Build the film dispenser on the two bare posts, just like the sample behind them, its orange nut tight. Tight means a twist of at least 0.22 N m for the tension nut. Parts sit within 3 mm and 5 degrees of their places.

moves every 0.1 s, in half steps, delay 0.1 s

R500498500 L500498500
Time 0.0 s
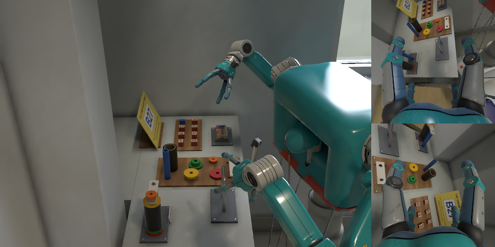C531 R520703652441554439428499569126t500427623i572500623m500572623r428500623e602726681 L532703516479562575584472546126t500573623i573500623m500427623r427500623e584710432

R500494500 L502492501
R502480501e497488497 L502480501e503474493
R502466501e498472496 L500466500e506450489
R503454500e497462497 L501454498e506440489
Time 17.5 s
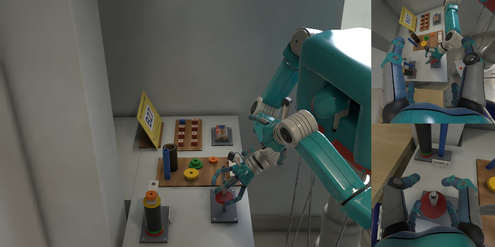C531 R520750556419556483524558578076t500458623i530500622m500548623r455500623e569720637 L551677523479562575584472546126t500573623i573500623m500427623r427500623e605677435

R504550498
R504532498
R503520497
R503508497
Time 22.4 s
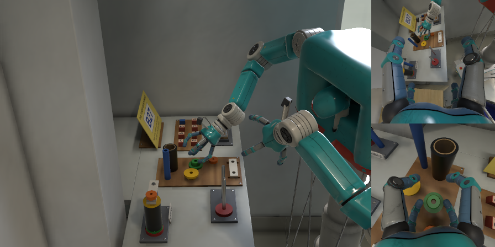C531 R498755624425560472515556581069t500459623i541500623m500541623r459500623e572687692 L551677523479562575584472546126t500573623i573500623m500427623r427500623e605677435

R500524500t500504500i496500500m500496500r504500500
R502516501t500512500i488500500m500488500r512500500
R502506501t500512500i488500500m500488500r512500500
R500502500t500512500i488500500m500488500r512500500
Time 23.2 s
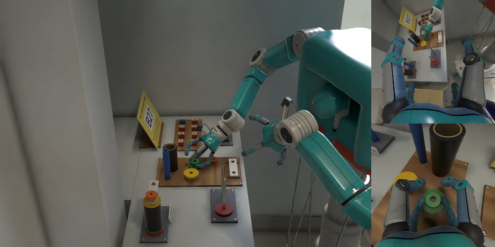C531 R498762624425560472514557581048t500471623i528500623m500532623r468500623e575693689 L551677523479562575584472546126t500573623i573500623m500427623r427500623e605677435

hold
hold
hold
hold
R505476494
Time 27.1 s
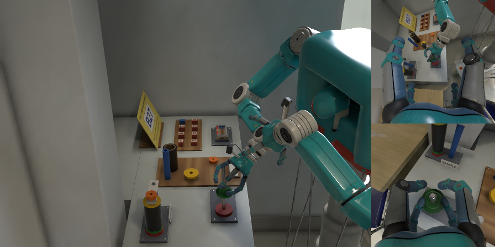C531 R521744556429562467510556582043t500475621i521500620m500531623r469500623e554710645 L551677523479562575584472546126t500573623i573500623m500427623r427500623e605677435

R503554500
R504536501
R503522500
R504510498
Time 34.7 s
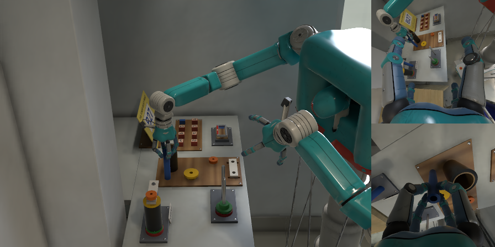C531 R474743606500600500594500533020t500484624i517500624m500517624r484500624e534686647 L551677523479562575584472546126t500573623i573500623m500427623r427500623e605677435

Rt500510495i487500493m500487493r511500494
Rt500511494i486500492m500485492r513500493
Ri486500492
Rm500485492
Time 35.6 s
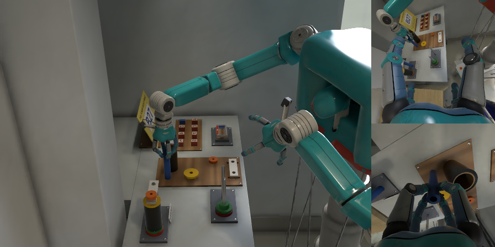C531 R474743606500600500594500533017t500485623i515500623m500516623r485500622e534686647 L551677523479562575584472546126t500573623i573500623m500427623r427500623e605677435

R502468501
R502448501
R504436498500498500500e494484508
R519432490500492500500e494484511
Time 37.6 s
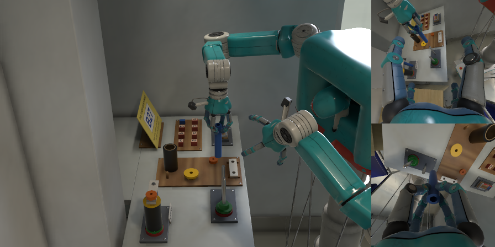C531 R520703581499600500547500589017t500486623i515500623m500516623r485500622e526659652 L551677523479562575584472546126t500573623i573500623m500427623r427500623e605677435

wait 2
Ri485499493m499484492r513499494
Ri485499493m499484492r513499494
Ri485499493m499484492r513499494
Ri485499492r513499493
Ri485499492m499484491r513499493
R504498498i485499492m499484491r513499493
R510498482501500498500i485499492m499484491r513499493
R515500466i485499492r513499493
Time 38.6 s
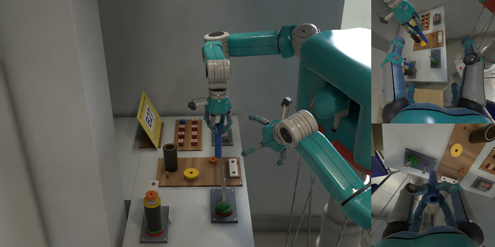C531 R520703581499600500547500588017t500486623i515500623m500516623r485500622e526659652 L551677523479562575584472546126t500573623i573500623m500427623r427500623e605677435

R518502458501500498500i485499493m499484492r513499494
R517506463501500498500i485499492m499484492r513499494
R512512479i485499492m499484492r513499494
R505516494i485498492m499484492r513498494
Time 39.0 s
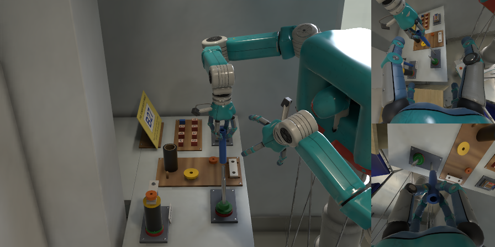C531 R524704573501600501547498588017t500486623i515500623m500516623r485500622e524660644 L551677523479562575584472546126t500573623i573500623m500427623r427500623e605677435

R503518500i485498492m499484491r513498493
R503516500i485498492m499484491r513498493
R502510501i485498492m499484491r513498493
R502502501t500512493i485498492m499484492r513498493
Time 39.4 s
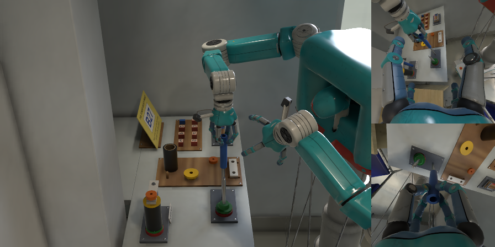C531 R524708572501600501547498588017t500486623i515500623m500516623r485500622e524663643 L551677523479562575584472546126t500573623i573500623m500427623r427500623e605677435

Ri485498492m499484492r513498493
Ri485498492m499484492r513498493
R503500500i485498493m499484492r513498494
R503516500t500512494i485498493m499484492r513498494
R503540500i485498493m499484492r513498494
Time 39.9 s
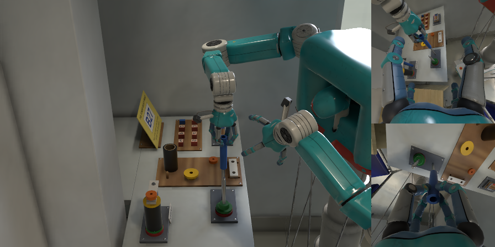C531 R524709572501600501547498588017t500486623i515500623m500516623r485500622e524663643 L551677523479562575584472546126t500573623i573500623m500427623r427500623e605677435

R502564501i485498492m499484492r513498493
R503582500i485498492m499484492r513498493
R503592500i485498492m499484491r513498493
R503590497i485498492m499484491r513498493
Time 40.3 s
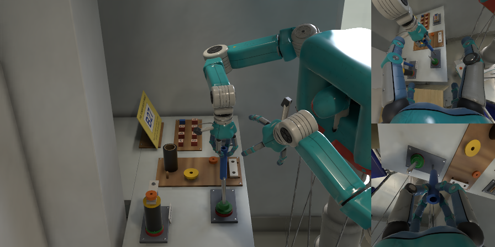C531 R524723572501600502547498588017t500486623i515500623m500516623r485500622e526670643 L551677523479562575584472546126t500573623i573500623m500427623r427500623e605677435

R504572495i485498492m499483491r512498494
R505554494i485498492m499483491r512498494
R505534494i484498492m499483491r512498494
R505522494i484498492m499483491r512498494
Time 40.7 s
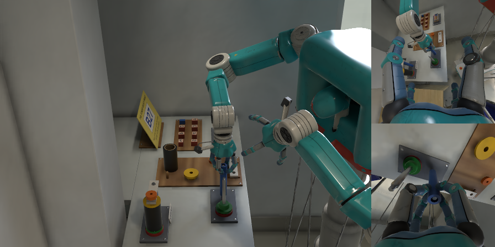C531 R524740573501600503547497588017t500486623i516500623m500517623r485500622e529678643 L551677523479562575584472546126t500573623i573500623m500427623r427500623e605677435

R505510494i484498492m499483491r512498494
Ri484498492m499483491r512498494
Ri484499492m499483491r512499494
Ri484499492m499483491r512499494
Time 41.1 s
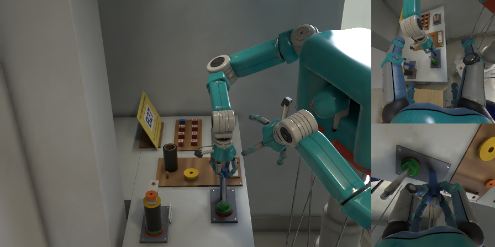C531 R524743573500600502547498588017t500486623i516500623m500517623r485500622e529679643 L551677523479562575584472546126t500573623i573500623m500427623r427500623e605677435

Ri484499492m499483491r511499494
Ri484499491m499483491r511499494
Ri484499491m499483491r511499494
Ri484499492m499483491r511499495
Rt500508496i488499495m499487494r509499497
Rt500503499i496500499m500495499r503500499
R503498493t500499500i501500500m500501500r499500500
Rt500498500i502500500m500502500r498500500
R505496494t500496500i502500500m500503500r497500500
Rt500495500i503500499m500503499r495500500
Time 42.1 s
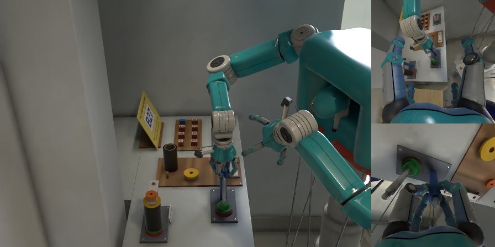C531 R524743572501600502547498588021t500485623i519500624m500520624r484500622e529680643 L551677523479562575584472546126t500573623i573500623m500427623r427500623e605677435

R501488498t500487500i511500499m500511499r487500500
R500468500497500503500i512500499m500511499r489500501
R500446503498502509500t500491500i509500500m500507500
R497426507498504519500i503500500m500502500
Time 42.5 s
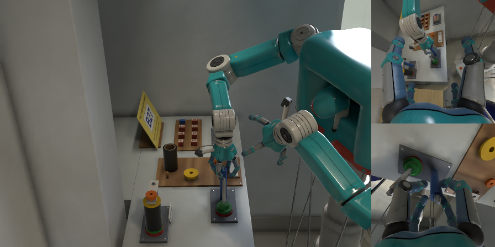C531 R524740572500600501547499588041t500474623i527500623m500528623r475500622e529678643 L551677523479562575584472546126t500573623i573500623m500427623r427500623e605677435

R489420514496506527500t500495500i503500500m500503500r495500500
R468440533493508531500t500488500i511500500m500511500r487500500
R447474555493510531500t500481500i519500500m500519500r479500500
R435496568493508531500t500480500i521500500m500521500r478500500
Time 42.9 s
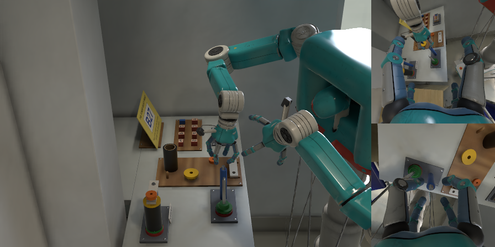C531 R520725575482598498549511586054t500466623i534500623m500533623r468500623e527670649 L551677523479562575584472546126t500573623i573500623m500427623r427500623e605677435

R432506568493508531500
R430508567493508531500
R432508568494508529500i503500500
R430508570494506529500e536498557
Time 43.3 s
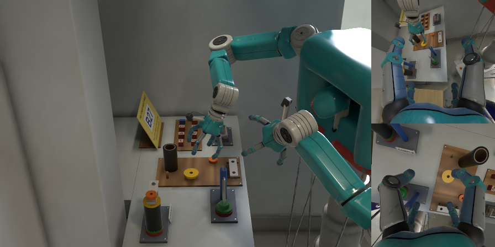C531 R504726590459591495551527582093t500447623i553500623m500553623r447500623e533667664 L551677523479562575584472546126t500573623i573500623m500427623r427500623e605677435

R428510570493508531500
R429510569493508531500
R430512567493508531500
R436520564493508531500
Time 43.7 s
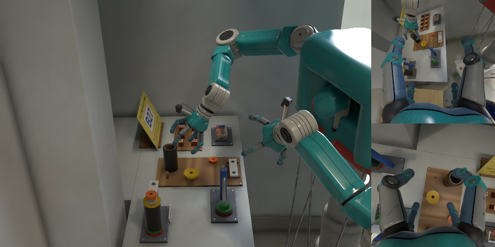C531 R488728606440579494547541578095t500446623i554500623m500554623r446500623e540666676 L551677523479562575584472546126t500573623i573500623m500427623r427500623e605677435

R439528559494506529500
R456524544495504522500
R474518525496504515500
R488508511
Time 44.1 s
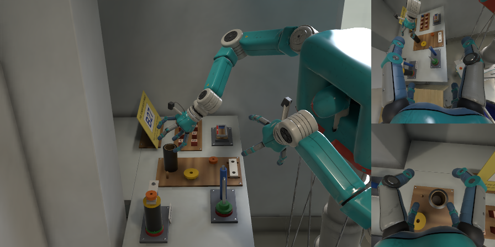C531 R475733618425566495541553574095t500446623i554500623m500554623r446500623e545669680 L551677523479562575584472546126t500573623i573500623m500427623r427500623e605677435

hold
hold
hold
hold
R498512506502500501500
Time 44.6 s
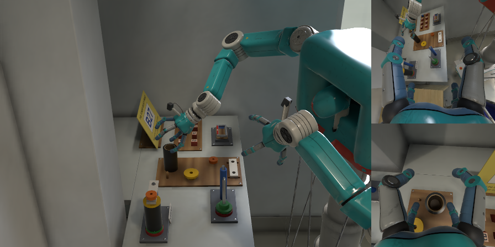C531 R473734620423563495541555573095t500446623i554500623m500554623r446500623e546671680 L551677523479562575584472546126t500573623i573500623m500427623r427500623e605677435

R494526511
R497530507
R500528503t500506500i496500500m500495500r504500500
R503516500t500514500i488500500m500487500r512500500
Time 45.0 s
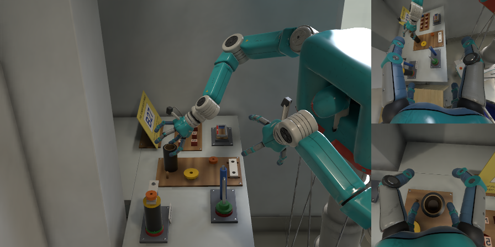C531 R472740621423563495540555573094t500446623i554500623m500554623r446500623e546673680 L551677523479562575584472546126t500573623i573500623m500427623r427500623e605677435

R503506500i488500500r512500500
Rt500507500i488500500m500488500r512500500
R500500500t500502500i495500500m500501500r499500500
R500500500t500504500i495500500r499500500
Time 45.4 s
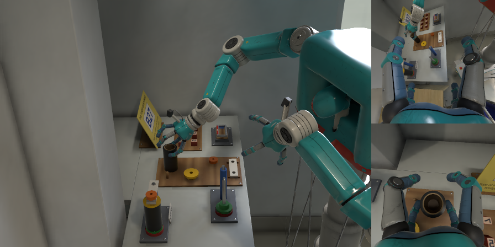C531 R472742621423563495540555573072t500459623i542500623m500544623r455500623e547675679 L551677523479562575584472546126t500573623i573500623m500427623r427500623e605677435

R502500501t500502500m500496500r504500500
Rt500505499i492500499m500489499r510500499
R502500501t500506498i489500497m500485498r515500498
Rt500506499i491500498
